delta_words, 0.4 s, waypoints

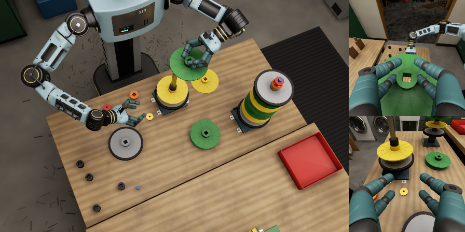R -45 1410 567, 77 50 40, 46 0 -89, 46, tips 19 -31 131, 19 31 131, -19 31 131, -19 -32 131. L 145 1101 658, -73 50 -46, -54 0 84, 20, tips 19 20 130, 19 -16 129, -19 -26 131, -19 26 131. Base. Camera 1589, 8 93 36, 100 -8 0

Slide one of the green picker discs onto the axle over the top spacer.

R left 89 down 28 near 79 cw 6 open 1t500500500i500500500m500500500r500500500 L left 34 down 10 away 44 cw 2 close 1t500500500i500500500m500509498r500491498 B500500500
